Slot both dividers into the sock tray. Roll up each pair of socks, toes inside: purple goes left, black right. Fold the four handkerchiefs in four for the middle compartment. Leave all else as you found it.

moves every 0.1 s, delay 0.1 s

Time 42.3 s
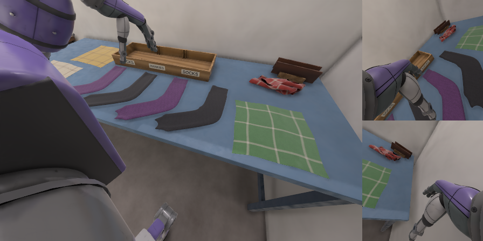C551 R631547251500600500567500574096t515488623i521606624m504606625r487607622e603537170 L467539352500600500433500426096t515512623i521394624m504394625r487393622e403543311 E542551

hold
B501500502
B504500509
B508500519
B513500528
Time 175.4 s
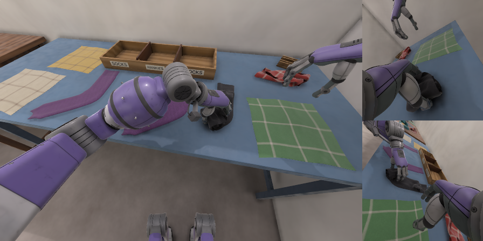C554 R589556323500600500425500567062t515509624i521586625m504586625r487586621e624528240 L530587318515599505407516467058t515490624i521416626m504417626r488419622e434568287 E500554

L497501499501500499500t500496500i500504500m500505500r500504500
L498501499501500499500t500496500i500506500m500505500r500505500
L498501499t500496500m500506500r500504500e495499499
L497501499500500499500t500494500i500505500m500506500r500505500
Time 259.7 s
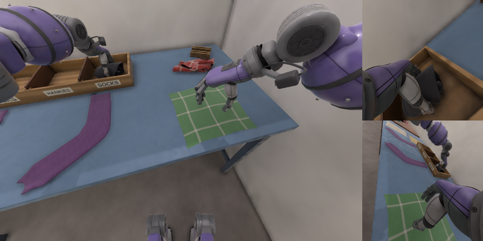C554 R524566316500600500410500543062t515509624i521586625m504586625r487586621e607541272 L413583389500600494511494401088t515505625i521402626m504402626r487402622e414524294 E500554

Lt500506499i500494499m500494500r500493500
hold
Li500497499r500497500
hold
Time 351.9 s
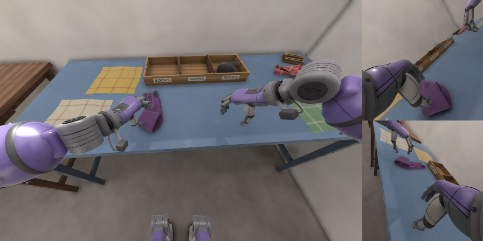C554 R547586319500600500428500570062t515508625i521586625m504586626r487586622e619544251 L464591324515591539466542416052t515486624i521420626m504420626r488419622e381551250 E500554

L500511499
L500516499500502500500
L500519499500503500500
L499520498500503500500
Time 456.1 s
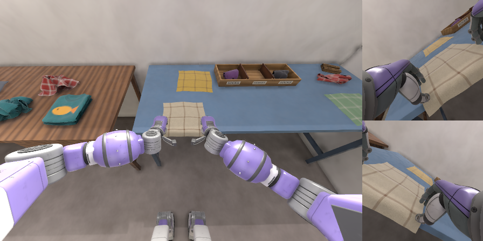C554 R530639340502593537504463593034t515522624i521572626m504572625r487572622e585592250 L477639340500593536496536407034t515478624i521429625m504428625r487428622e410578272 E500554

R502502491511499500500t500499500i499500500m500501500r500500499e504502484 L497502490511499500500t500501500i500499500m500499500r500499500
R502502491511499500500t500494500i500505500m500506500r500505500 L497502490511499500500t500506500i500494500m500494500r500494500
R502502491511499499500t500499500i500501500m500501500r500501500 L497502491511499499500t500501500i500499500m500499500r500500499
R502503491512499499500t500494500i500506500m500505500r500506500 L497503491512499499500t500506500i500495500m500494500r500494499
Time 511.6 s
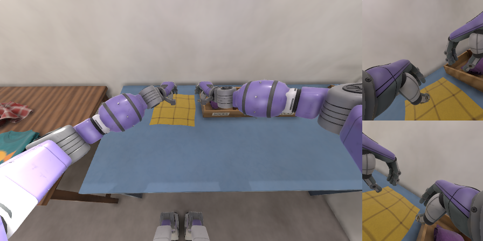C554 R523612375476591533484463591031t515524624i521570626m504570626r487570622e590546292 L491613375524591533483537409031t515476624i521431625m504430625r487430622e420574284 E500554

B500520500
B500517500
B500514500
B500512500
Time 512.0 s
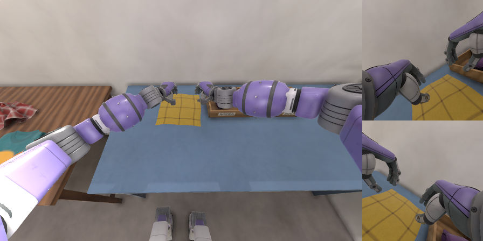C554 R523612375476591533484463591031t515524624i521570626m504570626r487570622e592546292 L491613375525591533483537409031t515476624i521431625m504430625r487430622e421574284 E500554

B500509500
B500506500
hold
hold
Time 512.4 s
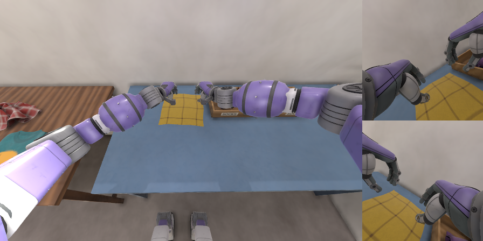C554 R523612375476591533484463591031t515524624i521570626m504570626r487570622e591546292 L491613375525591533483537409031t515476624i521431625m504430625r487430622e421574284 E500554

R501501500t500501500i500499500m500499500r500499500 L500501500i500499500
R500505498498502499500 L497505498498499502500t500497500i500501500
R498509495495504497500t500502500i500497500m500497500r500497500 L493509497496498504500t501492499i500503500m500502500r500502500
R497514493493505495500t501506499i500497499m500498499 L490514496493497505500t501500500i500500501m500500501
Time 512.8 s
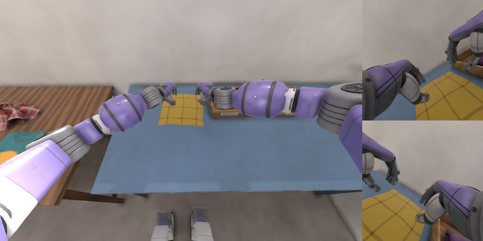C554 R523615374479593530486466593028t515525624i521568626m504569626r487569622e589546293 L489615374521593530483534408027t515473624i521432625m504431625r487430622e420574284 E500554

R499518491492506493500t500502500i500498500m500497500r500498500 L488518495492496506500t500495499i500502500m500502500r500504500
R500520490491507493500t500503500i500498500m500499500r500498500 L488520494491496507500t500501501
R499519491491508493500t501507498i500495499m500497499r500496500 L488519494491496507500t500499500r500504500
R498520491491508493500t500502500i500497500m500497500r500497500e481499510 L488520494491495507500t500494498i500505499m500503499
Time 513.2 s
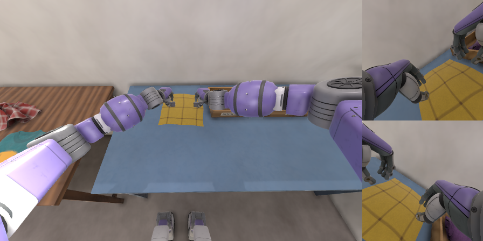C554 R523623369491598519493480598020t515530624i521565625m504566625r487566622e583546296 L483623371510598519486520403024t515471624i521433625m504432625r487435622e421574285 E500554

R498520492491507494500t500503500i500498500m500498500r500497500e481500509 L489520494491495507500t500497500i500504500m500504500r500503500
R499523493491506495500t499498501i500501501e482505507 L490523495492496506500m500504501
R499527493492506496500t500501500i500499500m500499500e482510505 L490526496493497504500i500502501m500504501
R500528496494504498500t500507498i500495499m500497499r500499500e484513502 L492528497493498502500t500498500i500501500m500501500
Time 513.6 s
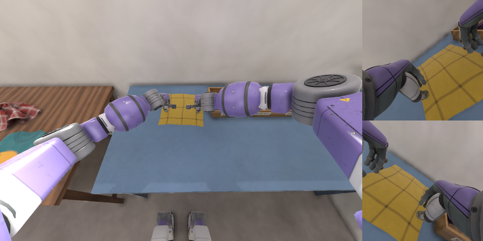C554 R523634365500600507502493600017t515531624i521563625m504564625r487563622e575548300 L478634368501600507491507401016t515468624i521437625m504437626r487437622e424574286 E500554

R500526498495503500500t500501500i500499500m500499500 L495526498494498501500t500500501i500501500m500501499
R500522498496503500500t500507498i500496499m500498499 L496521498496498501500m500501500
R499516499497502500500t500496501i500502500m500500501 L497516498t500501500
R500507500 L498508500499499500500
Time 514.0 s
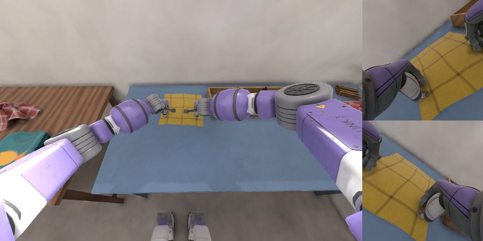C554 R523643364500600501506499600009t515537623i521560625m504562624r487562622e571552300 L476642367500600501494501400015t515468625i521438625m504438625r487438622e427576286 E500554

Ri500502501
L501499500
hold
L500500500
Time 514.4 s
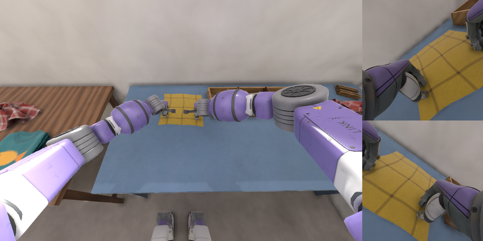C554 R523644364500600500506500600015t515532624i521562625m504562626r487562622e570553299 L476644367500600500494500400015t515468624i521438625m504438625r487438622e428576286 E500554

L500501500
R500502500 L500502500
hold
R499502500 L500502500
R500502500
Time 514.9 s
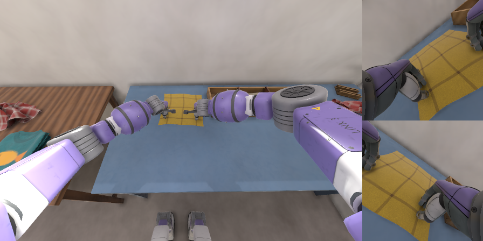C554 R523644364500600500506500600015t515532624i521562625m504562626r487562622e570554299 L476644367500600500494500400015t515468624i521438625m504438625r487438622e428576286 E500554

R500502500 L500502500
R500503500 L500502500
hold
Ri500501500 L500502500m500499500
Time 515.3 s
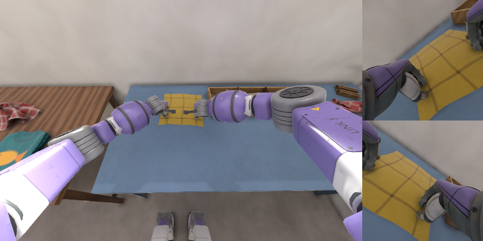C554 R523645365500600500506500600015t515532624i521561625m504562625r487562622e569554300 L476645368500600500494500400015t515468624i521439625m504438625r487438622e429577286 E500554

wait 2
B497500500
Rt500501501 B489501500
B478501500
Lm501500500 B466500500
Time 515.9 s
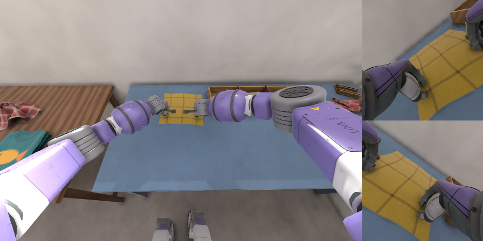C554 R523645365500600500506500600012t515535624i521562625m504562625r487562622e569554299 L476645367500600500494500400015t515468624i521438625m504438625r487438622e429576285 E500554

Rt499497501 B455500500
Rt499495501 B447500500
Rt499494501i499500500 B441500500
Rt500494501 Lt499501501i501500501 B438500500
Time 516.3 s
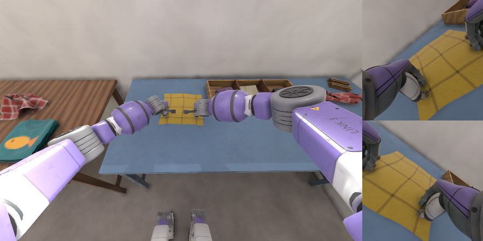C554 R523645365500600500506500600012t515535624i521562625m504562625r487562622e569554303 L476645368500600500494500400015t515468624i521438625m505438625r487438622e429577289 E500554

Rt500494501 Lm499500500 B435501500
Rt500494501i501500500 B436501500
B439500500
Rt500495501 Lt501499499i499501499 B444500500
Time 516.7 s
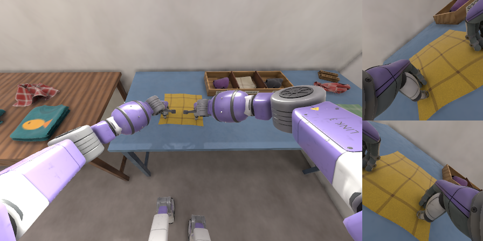C554 R523645365500600500506500600015t515532624i521562625m504562626r487562622e570554300 L476644368500600501494501400016t514469625i522437626m504438625r487438622e429577286 E500554

B452500500
B461500500
Li500501500 B470500500
B482501500
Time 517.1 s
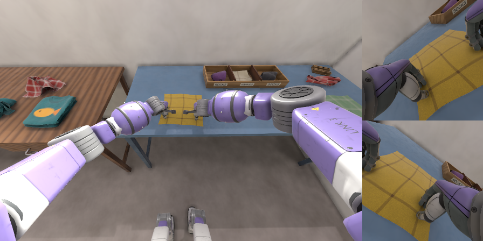C553 R523645365500600500506500600016t515531625i521562625m504562626r487562622e569554302 L476645368500600500494500400015t515468624i521438625m504438625r487438622e429577288 E500554

Rt501498500
hold
hold
Rt501501500 Li500498500
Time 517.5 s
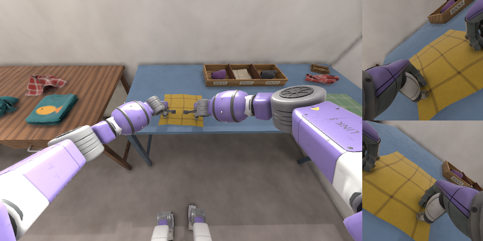C554 R523645365500600500506500600020t514527625i521562625m504562626r487562622e570554299 L476645367500600500494500400014t515468624i521441625m504438625r487438622e429577286 E500554

Rt501503500
Rt501504500 Li500497500
Lt500501501
Rt502504499 Li500498501
Rt502504499
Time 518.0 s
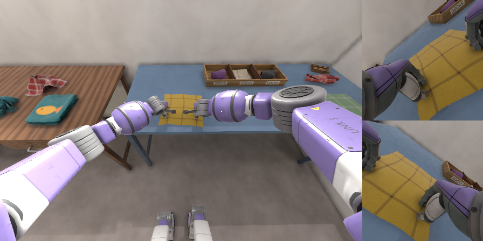C554 R523645365500600500506500600016t515531625i521562625m504562626r487562622e569554300 L476645368500600500494500400014t515467624i521438625m504438625r487438622e429577286 E500554

hold
R500500500t501502500 L500501501t499502500
R500500500t500502500 Li500499500
Rt500501500 L500501500i500499500
Rt499499500 Li500499500
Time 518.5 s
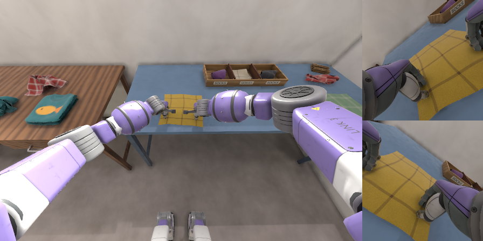C554 R523645365500600500506500600013t516534624i521562625m504562626r487562622e569554299 L476645367500600500494500400015t515468624i521438625m504438625r487438622e429577286 E500554

hold
R500501497 L500501496
R500502493500499500500 L500501492500499500500
R500503489 L500502487t500501500
R500504486499498500500 L500502483500498500500
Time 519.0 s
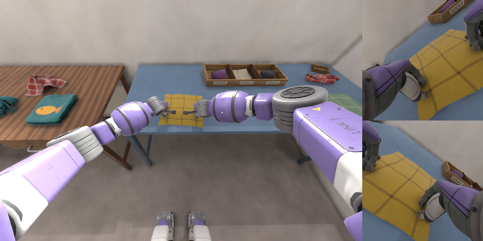C554 R523645363500600500505500600014t515533624i521562625m504562625r487562622e570554299 L476645366500600500495500400016t514469624i521438625m504438625r487438622e428577285 E500554

R501504484499498500500t500499500 L499502481i500501500
R501503484500498500500t500498501 L500502482500498500500
R500503484499498500500 L500502482499498500500
R500503484499498500500i499499500 L500502481499498500500t501500500
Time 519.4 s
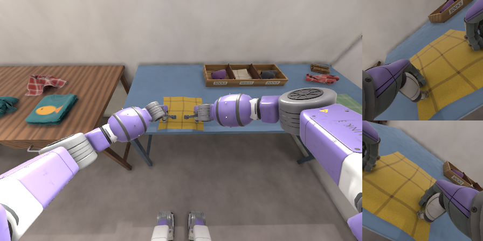C554 R523645358500600501503499600014t515533624i521562625m504562625r487562622e574554298 L476645359500600501498501400016t515468624i521438625m504438625r487438622e424580281 E500554

R500503484499498500500t499497501 L499502482
R501503485t499496501 L499502484500498500500t501500500
R501503489500499500500 L500502488t500500501
R501503491i501500500 L500502491
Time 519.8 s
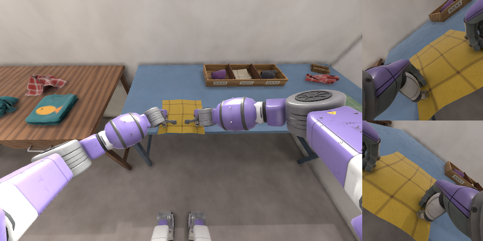C554 R522645351500600500500500600013t515533624i520561625m504562625r487562622e579555296 L476645350500600501501501400015t515468624i521438625m504438625r487438622e420582276 E500554

Rt500496500 Lt500501501
R500503498499499499500m500500499 L499502498
R500503499t500496500 Lt500504500i501501500
R500503499500500500500t500496501 Lt500504500
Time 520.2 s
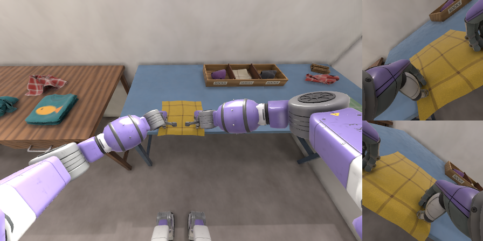C554 R522645349500600500499500600014t515532624i521561625m504562625r487562622e579555295 L476645349500600501501501400012t516466624i521438625m504438625r487438622e419582275 E500554

Ri500501500 Lt499505501
Rt501502500i499499500r500496500
Rt501509498i499495499m500498500r500495500
R501501499501500500500 L500500499500500501500t499505500i499498500m500499500r500499500
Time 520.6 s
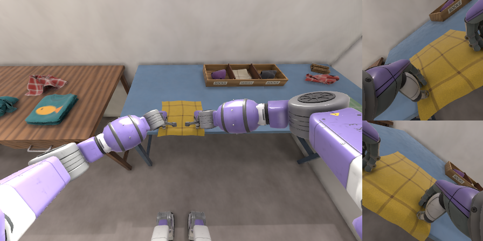C554 R522645349500600500499500600014t514532624i521561625m504562625r487560622e579555295 L476645349500600500501500400014t515468624i522439625m504438625r487438622e419582275 E500554

R502497498503500499500t501504499i500499499m500499500r500501500 L500496498503500501500
R502491496506500499500t500493501i500506501m500504501r500507500 L500491496507500500500t499507500i499496500m500496500r500496500
R502487493510500500500t500489502i501509501m500506501r500508500 L499487494509500500500t500502500
R503488490512500500500r500506500 L498488492511500501500t500501500i500496500m500496500r500496500
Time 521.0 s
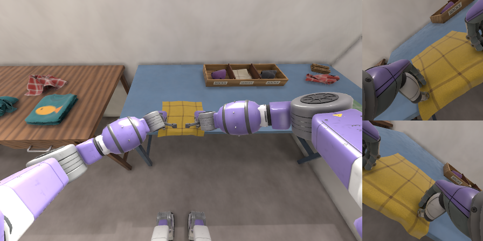C554 R523642348501600507499493600012t515534623i521561625m504563625r487562622e583555293 L476642347500600507501507400023t514474625i521436625m504435625r487435622e416583272 E500554

R503493490514500500500t500494501i500505500m500504500r500505500e510507491 L498492491514500500500
R503498490515500500500t500496500 L497498490515500500500t501502500i500496500m500496500r500496500
R503501489515500500500t500496500i500503500m500503500r500504500 L498501489515500500500
R503502489515500501500t500497500i500503500m500503500 L498502488515500500500t500503500i500497500m500497500r500497500e495507480
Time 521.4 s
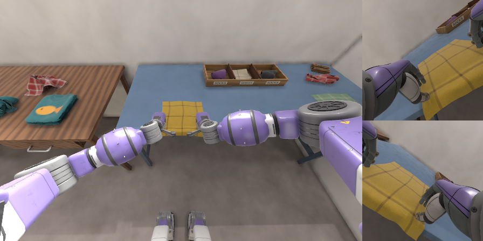C554 R524639345501597525499475597025t515527625i521567625m504567625r487568622e586558290 L475639344499597525501525403027t515474625i521432625m504432625r487432622e413585266 E500554

R504503488516500501500t500496500i500504500m500504500r500503500 L498503487516501500500t500503500i500497500m500498500r500498500
R504503488516501500500r500503500 L498503489516501500500t500504500i500496500m500497500r500497500
R503504488515501500500t500496500i500503500m500503500r500503500e497517491 L497504489515500501500
R503503489515500500500t500496500i500503500m500503500r500503500e495515492 L497503488515500501500t500503500i500497500m500497500r500497500
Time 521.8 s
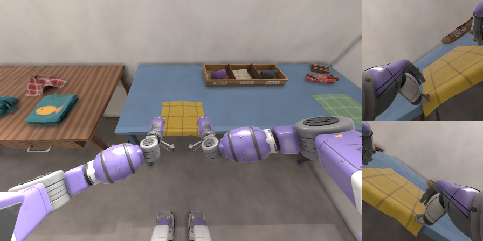C554 R526640341500588547500453588034t515523624i521571625m504571625r487572622e587566284 L474639340500588547500547412035t515478624i521428625m504428625r487428622e412589257 E500554

R503503489515500500500i500503500m500503500r500503500e495516491 L497503488515500500500t500503500i500498500m500497500r500497500
R503503489515500500500t500497500i500503500m500503500r500503500e493517491 L497503489515501500500t500504500i500497500m500496500r500496500
R503505489515500500500t500497500i500503500m500503500r500503500 L498504489516501500500i500497500
R503505491515501500500t500496500i500503500m500503500r500503500 L498504491516500500500t500503500i500497500m500497500r500497500
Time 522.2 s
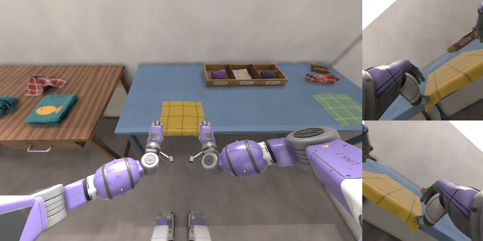C554 R527640336500575566500434575041t515519624i521575625m504575625r487576622e585573281 L472640336500576565500565424042t515482624i521425625m504424625r487424622e412592249 E500554

R503509491515501500500i500503500m500503500r500503500 L498509491515500500500t500503500i500497500
R502513494516500500500t500497500i500503500m500503500r500503500 L498513493515500501500t500503500i500497500m500497500r500497500
R500519497516500500500 L499518497516500500500
R500522501515500500500t500498500i500502500m500502500r500502500e470528481 L500522502515500500500t500502500
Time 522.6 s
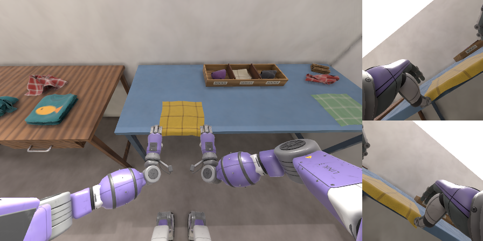C554 R528644333501555583500417555050t515515624i521579625m504579625r487580622e576584274 L471644333500556583499583444050t515486624i521420625m504421625r487420622e420596247 E500554

R500521507514500500500 L500520509514500500500
R501515511512500499500t500501500i500499500m500498500r500499500 L501515512512500500500t500497500i500501500m500501500r500502500
R501509512507500499500i500498500m500498500 L500509511508500500500t501491499i500504500m500502500
R501504509503501500500t500504500i500496500m500496500r500496500 L499505508t500496500m500504500r500504500
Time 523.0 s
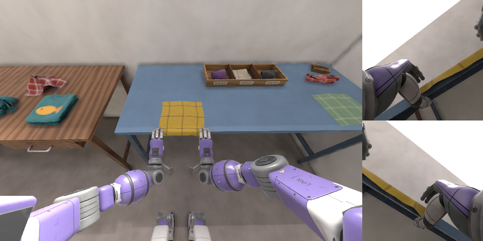C554 R528651336500539592500408539052t515514624i521580625m504580625r487581622e564592269 L472650336501539592500592461052t515486625i521420625m504420625r487420622e432600251 E500554

R501502504t500505500i500498500m500499500 L499503504501500501500t500496500m500502500
R500502501t500501500m500499500r500499500 Lt500501500
R501502500500500500500i500499500m500499500r500496500 L499502500500499500500i500501500r500503500
Rt501506499i500496500m500497499 Lt500493499i500505500m500503500
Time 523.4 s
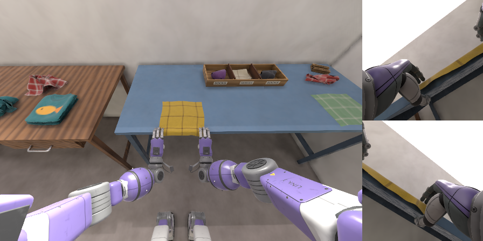C554 R528652339501536593500407536045t515517624i521577625m504577625r487577622e559594268 L472651338501536593499593464043t515481624i521424625m504423625r487424622e437600254 E500554

Rt500501500i500499500m500499500r500499500 L500501500t500499500i500503500m500504500
Rt500501500m500499500r500498500 Lt500495500i500503500m500502500r500502500
Rt500506500i500496500m500497500r500495500 L500501500t500502501m500501500
R500501500t500502500i500497500r500498500 Lt500498500i500502500m500501500r500504500
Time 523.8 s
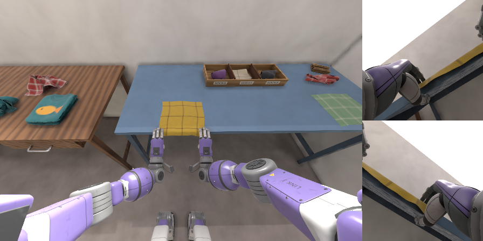C554 R528652339501536593500407536041t515519624i521576625m504576625r487575622e559594267 L472652338500536593499593464036t515478624i521427625m504426625r487426622e438600254 E500554

Rt500506499i500497500r500497500 Lt500501500i500501500m500502500r500500499
Rt500498500i500499500r500502500 Lt500501500
Rm500498500 L500501500
Ri500498500
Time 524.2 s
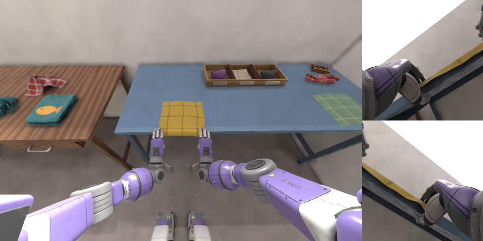C554 R528652339501536593500407536037t515522624i521574625m504574625r487573622e559594267 L472652338500536593499593464036t515478624i521427626m504427625r487427621e438600254 E500554

Rm500497500
Ri500497500 Li500501500
Rr500499500 Lt500499500i500502500
R500500501498500500500t500502500m500498500r500495500 L500499500498500500500t500497500r500505501
R500498501496500499500t500509499i500494499m500496499r500494500 L500498500496500500500t501491498i500506499m500503499r500506501
R500496501494500499500t500504500m500495499r500497500 L499496501494501499500t499500500i500502500m500502500r500504500
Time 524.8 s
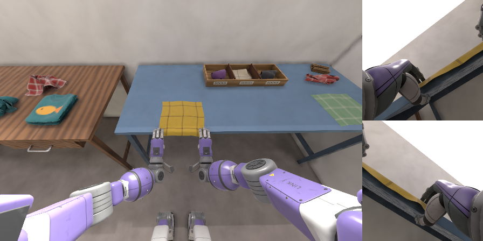C554 R528652339501537593500407537036t515522624i521573626m504573626r487570622e561593268 L472652338500537593500593463034t515477624i521428626m504427625r487429622e435600253 E500554

R499495500494500500500t500504499m500497499r500498499 L499495500494501499500t500495499i500505499m500502500r500503500
R499495499494500500500t501508498i500492499m500496499r500498499 L500495499494500500500t500492498i500507498m500503499r500503500
R500494499494500500500t501515496i500490498m500495499r500497499 L500495499494500500500t502483495i500511497m501505498
R501495499496500500500t501515496i500490498m500495499 L500495498496500500500t500503501i500500501m500502500
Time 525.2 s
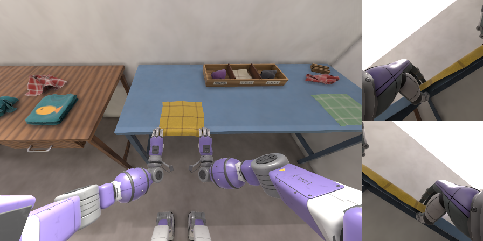C554 R528650338501545589500411545021t516531623i521566625m504568625r487567621e569589271 L472650338501546589500589454021t515468622i521434624m504431624r487434622e428598251 E500554

R500496498498500500500t501511497i499492498m500495499 L500496497t499505503i500500502m500503502r500501500
R500497498t501507498i499493498m500495499 L500497498499500500500t499506503i500500501m500502501r500502500
R500497498t500504499i500494498r500499500 L500497498t500499501i500504500m500504500r500503500
R500497498t500503500i500495499m500497500 L500497498t500496500i500504500m500505500r500504500
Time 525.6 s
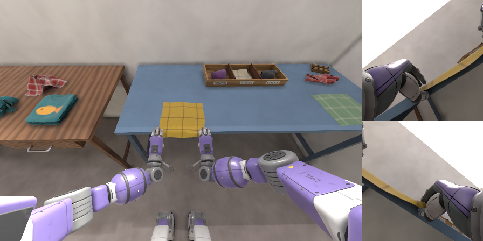C554 R528648337502548588500412548001t517544619i520558623m504562623r487565621e571588272 L472648337501549587500587451020t515470624i521436625m504435625r487436622e425598249 E500554

R500497498i500495499m500498500 L500497498t500496499i500503500m500502500r500505500
R500498498t500504499i500494499m500497500 L500497499t500499500i500502500m500502500r500503500
R500499498499500500500t500505498i500493498m500497500r500499500 L500498499r500503500
R500499499t500506498m500497500 L500498499t500495499i500503499m500502499r500503500
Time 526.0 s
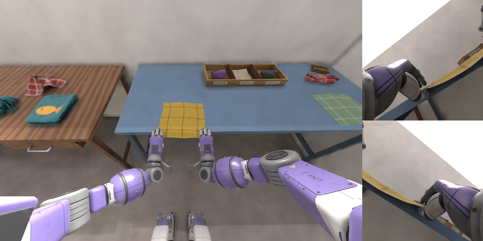C554 R528647336501548588500412548000t517544620i521557624m504559623r487564621e572588272 L471647336501549587500587451013t515467624i521440625m504438625r487441622e424598249 E500554

R500498499i499493498 L500498498499500500500t500499500i500503500m500502500
R500498499499499500500t500507498i499492498m500498500 Lt500497500i500504500m500504500r500506500
R500499499r500499500 L500499499499500500500t500498501i500503501m500504501r500506500
R500499499t501508497i500491497m500498499 Li500505500m500505500r500506500
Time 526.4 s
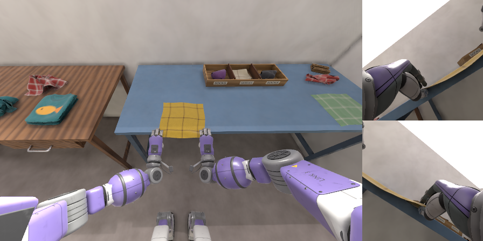C554 R528647336501550587500413550000t516544621i520557624m504556624r487564621e574587272 L472647335501550587500587450007t515464624i521444625m504441625r487446622e423597248 E500554

Rt501509497i500490497 Lt500496500i500506500m500505500r500506499
Rm500498500 Lt500495500i500506499m500505500
Rm500498500 Lt500495500i500506499m500505500
Rt501510496i499490496 Lt500494500m500505500
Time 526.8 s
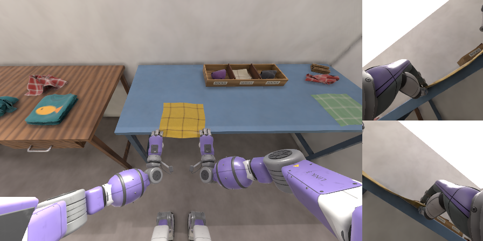C554 R528646336501550587500413550000t516545621i521557625m504555623r487563621e574587272 L472646335501550587500587450000t515462625i521448626m504447626r487453621e423597248 E500554

Ri499489496m500497499 Lt500492499m500506499
Lt501489497i499507498m500503499
Lt501481493i498512496m501505497
Rt501511496 Lt502475490i498516494m501507496
hold
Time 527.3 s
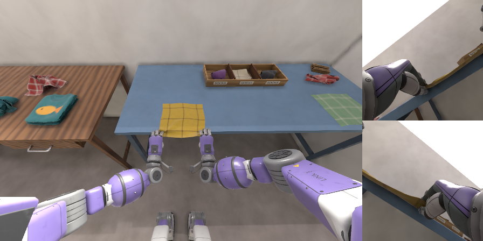C554 R528646336501550587500413550000t516545622i521557625m504554623r487563621e574587272 L472646335501550587500587450000t515461626i522449626m504451626r487453621e423597248 E500554

hold
Rt501511495
Ri499488495 Lt502474490i497515494
R500497500499501500500 L500497500499500500500
R500490501497501501500 L500490501497500500500
R501482502495500501500e516485509 L499482503496500500500
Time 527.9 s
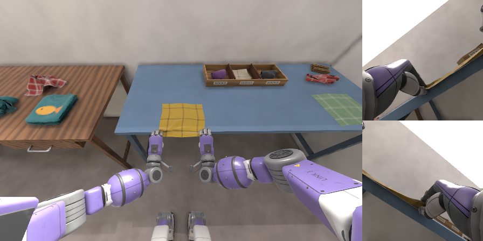C554 R528645336501551586500414551000t516545622i521557625m504554623r487563621e576586273 L472645335501552586500586448000t513460626i517448626m504451625r487453621e421597248 E500554

R501474503493500500500e522479511 L499474504494500500500e478490500
R500470503492500500500e524477510 L499470505492501500500
R500467505491500501500e524476509 L500467506491501500500
R501467506490500500500e522475508 L500466507491500501500
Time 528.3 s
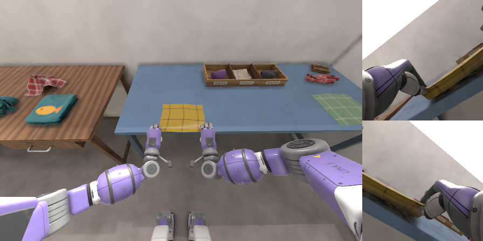C554 R528632337501562579501421562000t516545622i521557625m504554624r487563621e586575277 L471632337501561579500579439000t513460626i517448626m504451625r487453621e412592248 E500554

R501468507490500500500e519475507 L500467507491500501500
R500467508491500500500e517475506 L500467508490500500500
R500468508491500500500r500499500e515476506 L500468508490500500500
R501467508490500500500e514475506 L500467508490500500500
